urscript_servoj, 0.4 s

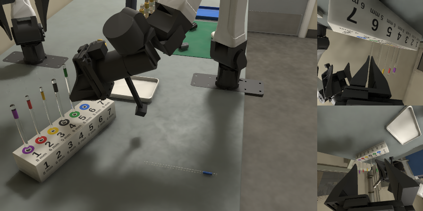R joints 34 -28 113 63 82 -14, 240 -163 190, 36 41 -84, -77 64 -1, 75. L joints 33 3 133 -15 45 -22, 340 -12 98, 13 -92 -36, 99 14 0, 5. Camera 823 287 491, -77 -19 -61, -23 97 0
servoj([0.5926, -0.4967, 1.9743, 1.1051, 1.4311, -0.2460]) # right
rq_move(0) # right
servoj([0.5784, 0.0438, 2.3139, -0.2602, 0.7914, -0.3827]) # left
rq_move(239) # left

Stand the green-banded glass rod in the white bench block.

servoj([0.5808, 0.0884, 2.3515, -0.3423, 0.7988, -0.3738]) # left
rq_move(254) # left
